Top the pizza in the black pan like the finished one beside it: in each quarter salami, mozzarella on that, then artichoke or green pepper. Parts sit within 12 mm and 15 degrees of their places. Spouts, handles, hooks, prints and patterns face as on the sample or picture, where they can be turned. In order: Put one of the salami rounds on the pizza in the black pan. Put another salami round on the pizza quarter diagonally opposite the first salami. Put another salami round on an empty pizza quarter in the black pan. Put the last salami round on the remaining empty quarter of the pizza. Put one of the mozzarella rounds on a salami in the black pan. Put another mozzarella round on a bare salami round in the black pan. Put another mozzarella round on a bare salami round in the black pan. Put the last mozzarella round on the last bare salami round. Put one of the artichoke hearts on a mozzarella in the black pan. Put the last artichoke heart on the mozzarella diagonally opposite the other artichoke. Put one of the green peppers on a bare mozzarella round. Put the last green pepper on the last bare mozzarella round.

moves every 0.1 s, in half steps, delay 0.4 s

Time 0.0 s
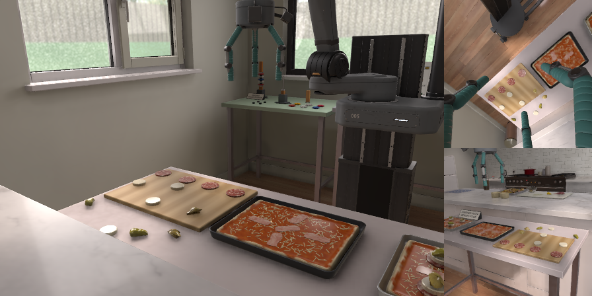C516 R523523494500600499582500443128e571449530

hold
B500498495
B500494482
B500489465
B500484450
B501480439
B502478434
B503479435
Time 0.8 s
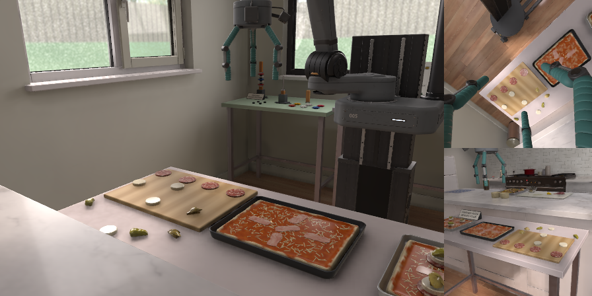C516 R520523499499600499580500441128e570449532

B503481442
B503485454
B502493469
B500500486
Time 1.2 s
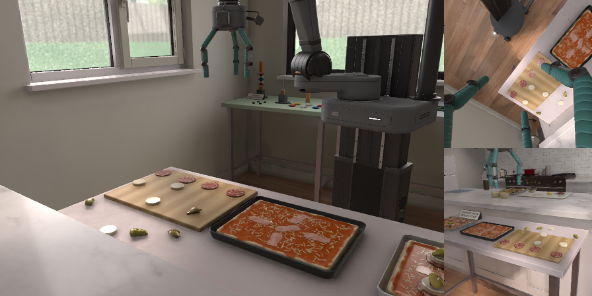C516 R504524525499600499568500427128e560449547

hold
hold
hold
hold
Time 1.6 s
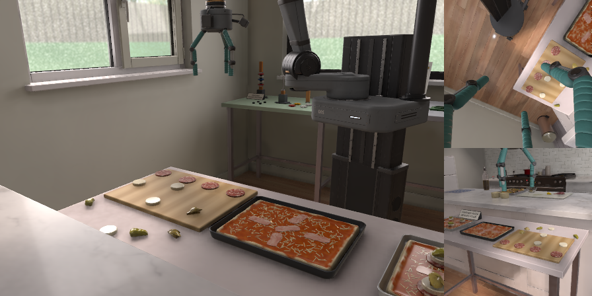C516 R496524544500600499558499419128e554449560

hold
hold
hold
R500508500e500508500
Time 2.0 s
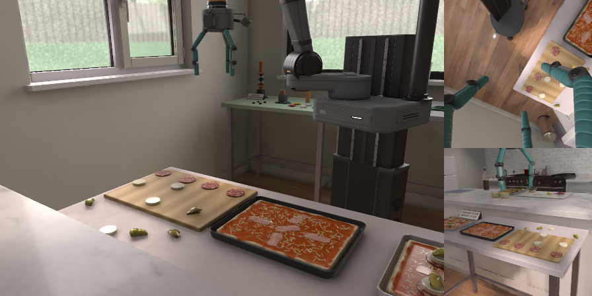C516 R497524543499600499559500419128e554449560

R498522500e500522500
R500538500e500536500
R500550500e500542500
R500552500e500542500
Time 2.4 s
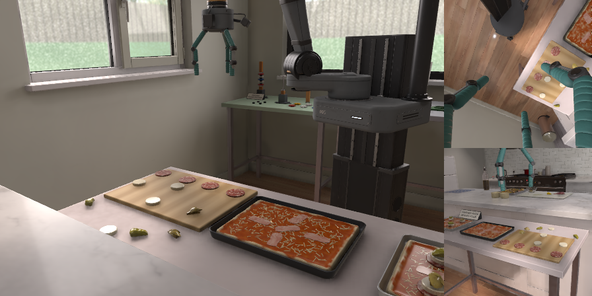C516 R497524543499600499559500419128e554450560

R500546500e500542500
R500540500e500542500
R500540500e500542500
R500542500e500542500
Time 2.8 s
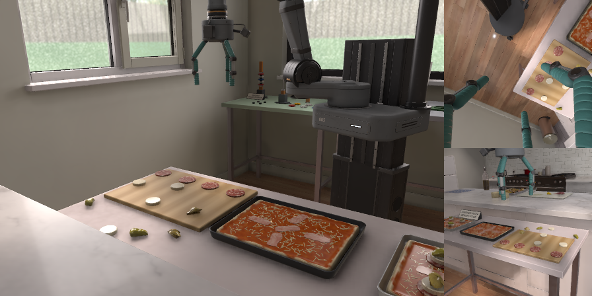C516 R497534543499600499559500419128e554458560

R500536500e500542500
R500520500e500534500
hold
hold
